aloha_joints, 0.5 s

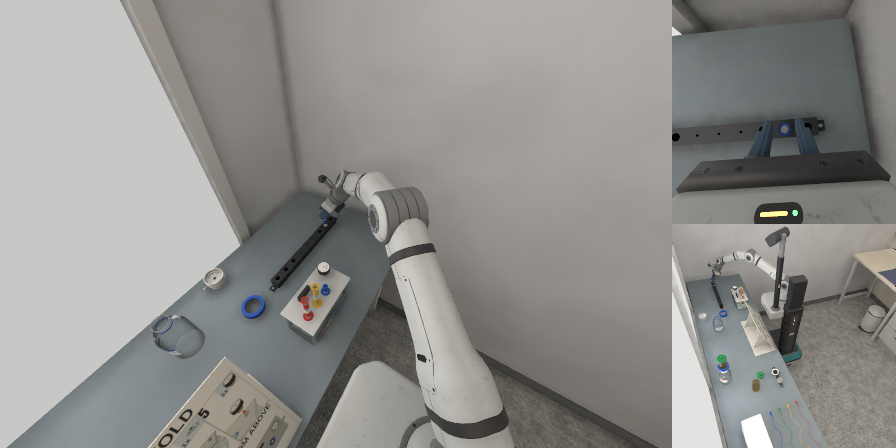R joints -46 60 61 30 42 -65, 551 607 101, 0 47 -88, 100 1 1, 31. Torso joints 523. Base. Head 33 46. Camera -8 193 755, 59 37 -72, 54 -84 0
[-0.796, 1.053, 1.064, 0.518, 0.727, -1.130, 0.28, 0.523, 0.000, 0.000, 0.000, 0.567, 0.804]

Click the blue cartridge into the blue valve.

[-0.797, 1.086, 1.066, 0.539, 0.695, -1.158, 0.28, 0.523, 0.000, 0.000, 0.000, 0.567, 0.804]
